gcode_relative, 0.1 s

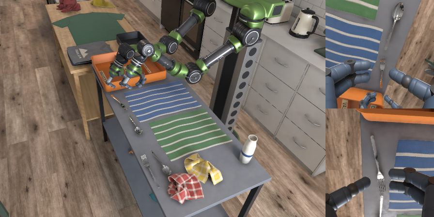R 788 -4 113, 0 0 -100, -99 -14 0, 29, tips 0 -24 129, 12 23 131, -12 23 131. L 740 159 203, 0 1 -100, 98 17 0, 29, tips 0 24 129, 12 -22 130, -12 -22 130. Base. Camera 1150 1271 1083, -36 -67 -65, -90 43 5

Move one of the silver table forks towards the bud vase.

T1 G91 G1 X1.1 Y1.9 Z-6.8 A0.0 B-0.2 C0.2 S28.9
T2 G91 G1 X0.0 Y0.0 Z0.0 A0.0 B0.0 C0.0 S29.6
